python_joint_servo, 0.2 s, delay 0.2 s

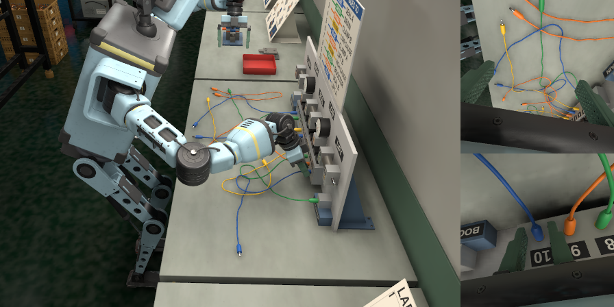R joints 95 46 -68 89 56 -73 41, 658 -301 63, 50 1 -86, 0 100 1, 29. L joints 129 74 -81 112 118 -96 -48, 414 328 240, -1 -35 -94, 100 -2 -1, 110. Torso joints 414. Base. Camera 387 -1339 912, 1 80 -60, 100 0 2
right.servo_j([1.654, 0.810, -1.181, 1.560, 0.982, -1.272, 0.723])
right.gripper.move(0.029)
left.servo_j([2.260, 1.292, -1.413, 1.949, 2.065, -1.674, -0.830])
left.gripper.move(0.110)
torso.move(0.414)
base.move(0.000, 0.000, 0.000)

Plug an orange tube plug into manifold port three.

right.servo_j([1.667, 0.837, -1.183, 1.601, 1.007, -1.286, 0.718])
left.servo_j([2.236, 1.290, -1.414, 1.949, 2.076, -1.676, -0.921])
left.gripper.move(0.107)
